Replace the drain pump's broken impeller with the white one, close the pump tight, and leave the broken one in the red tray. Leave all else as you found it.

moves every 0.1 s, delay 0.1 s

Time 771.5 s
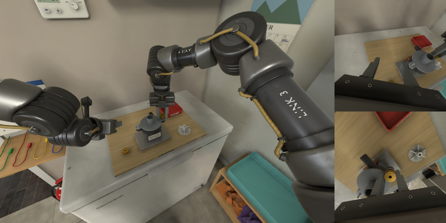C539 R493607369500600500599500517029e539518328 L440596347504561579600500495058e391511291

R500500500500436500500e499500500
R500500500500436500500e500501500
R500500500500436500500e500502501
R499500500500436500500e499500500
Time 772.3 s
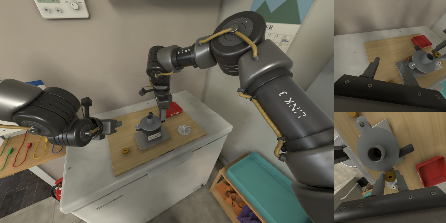C539 R493607369500600500465500594029e538518328 L440596347504561579600500495058e390511291

R500500500500449500500
R500500500500472500500
hold
hold
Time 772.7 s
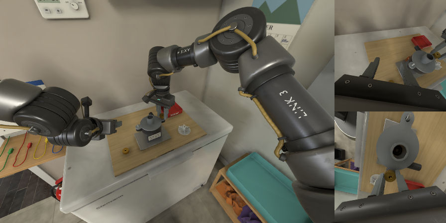C539 R493607369500600500415500552029e538516327 L440596347504561579600500495058e391511291

hold
R500500499500500500512
hold
hold
hold
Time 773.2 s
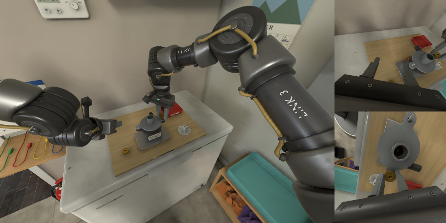C539 R493607369500600500414500551032e538516327 L440596347504561579600500495058e391511290

R500500500500504500500
R500500501500524500500
R500500501500547500500
R500500500500561500500
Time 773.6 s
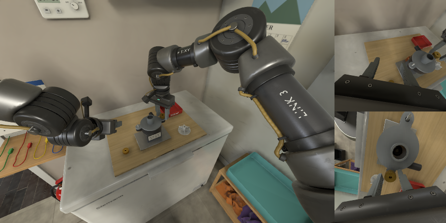C539 R493607369500600500426500567041e538518328 L440596347504561579600500495058e391511291

R500500500500563500500
R500500499500563500500
R500499499500563500500
R500499500500564500500e502506503
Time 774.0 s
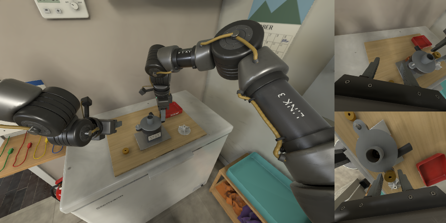C539 R492607369500600500493500600041e540522330 L440596347504561579600500495058e390511290

R500500500500564500500e500500500
R500500500500563500500e499498499
R500500499500563500500e499499500
R500500500500563500500e500501501
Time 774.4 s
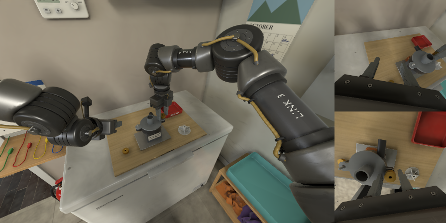C539 R493606369500600500572500569041e540523331 L440596347504561579600500495058e391511290

R500500500500564500500e500501501
R501500500500564500500e499500500
R501500500500563499500e499498498
R500499499500564500500e499500500
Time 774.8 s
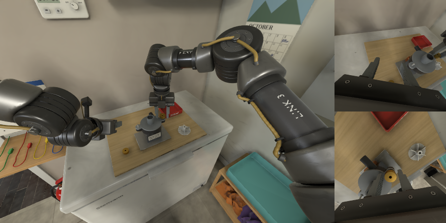C539 R493607369500600500599500490041e541524331 L440596347504561579600500495058e391511291

R499499499500564500500e499500500
R500500500500563500500e500500500
R501501500500564500500e499499500
R500500500500564500500e500501500
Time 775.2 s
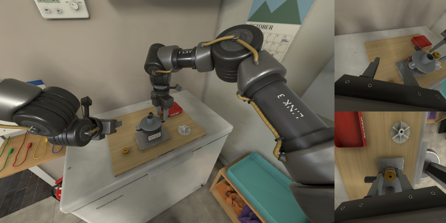C539 R493607369500600500547500412041e540523331 L440596347504561579600500495058e391511291

R500500500500564500500e500501500
R500500500500564500500e499500500
R500500500500563500500e500500500
R500500499500564500500e500500500
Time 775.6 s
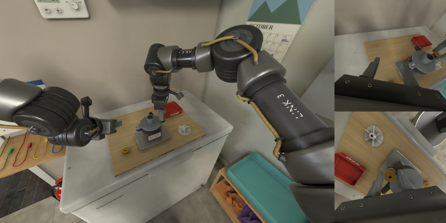C539 R493607369500600500473500404041e540524331 L440596347504561579600500495058e391511291

R500500499500564500500e500500500
R500499500500564500500
R500499500500560500460e503506502
R501500500500540500500
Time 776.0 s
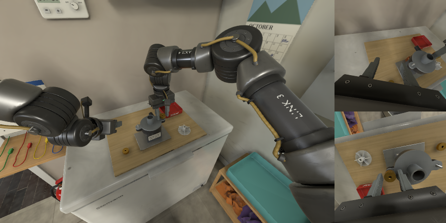C539 R492607369500600500409500459041e540524331 L440596347504561579600500495058e391511291

R501500500500518500500
hold
hold
hold
